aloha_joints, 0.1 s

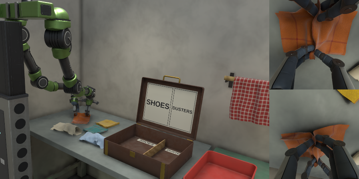R joints -26 24 55 19 -41 162, 584 66 834, -9 10 -99, -81 -59 1, 0, tips 0 -8 146, 12 11 146, -12 7 148. L joints -2 17 64 29 -108 38, 526 143 831, 9 -9 -99, -80 -59 -2, 0, tips 0 8 144, 12 -8 147, -12 -12 145. Torso joints 748. Base. Camera -780 -1379 1532, 80 56 -23, 58 -81 5
[-0.033, 0.299, 1.124, 0.511, -1.885, 0.665, 0.00, 0.000, 0.008, 0.144, 0.012, -0.008, 0.147, -0.012, -0.012, 0.145, -0.446, 0.416, 0.953, 0.332, -0.722, 2.831, 0.00, 0.000, -0.008, 0.146, 0.012, 0.011, 0.146, -0.012, 0.007, 0.148, 0.748, 0.000, 0.000, 0.000]

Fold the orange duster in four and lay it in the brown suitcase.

[-0.030, 0.275, 1.219, 0.523, -1.935, 0.689, 0.00, 0.000, -0.002, 0.140, 0.012, 0.003, 0.142, -0.012, -0.006, 0.143, -0.446, 0.393, 1.046, 0.306, -0.786, 2.857, 0.00, 0.000, 0.007, 0.139, 0.012, 0.004, 0.143, -0.012, -0.008, 0.141, 0.748, 0.000, 0.000, 0.000]
